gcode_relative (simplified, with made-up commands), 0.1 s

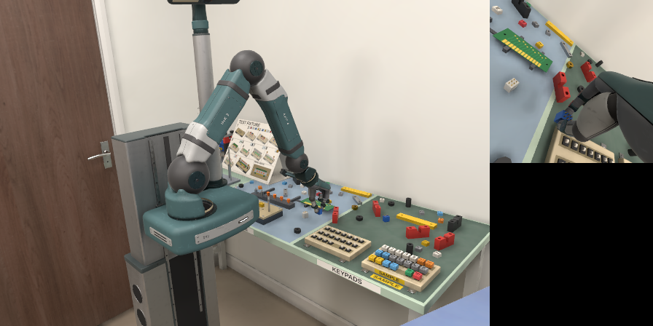R 138 489 944, -1 0 -100, 19 98 0, 3, tips 16 34 124, 16 58 126, 7 45 63. Base. Camera 889 -525 1518, -71 63 -30, 68 73 -6

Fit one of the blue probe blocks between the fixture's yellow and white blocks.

G91 G1 X0.0 Y0.0 Z0.0 A0.0 B0.0 C0.0 S0.0
M100 (base) -28.0 0.0 0.0
